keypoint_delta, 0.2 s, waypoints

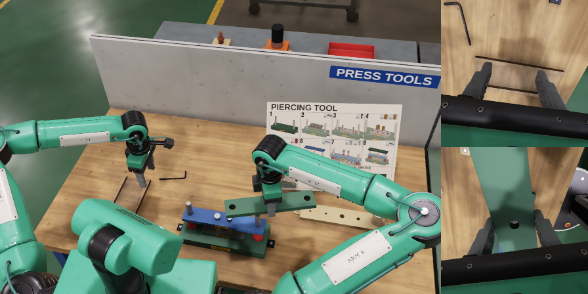R 76 1031 760, 1 100 0, 9 -1 -100, 54. L -294 1071 916, 0 100 0, -24 0 -97, 64. Base. Camera 1231, -4 72 69, 100 6 0

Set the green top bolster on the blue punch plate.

R444492510510499493491501512 L500500500 B500500500
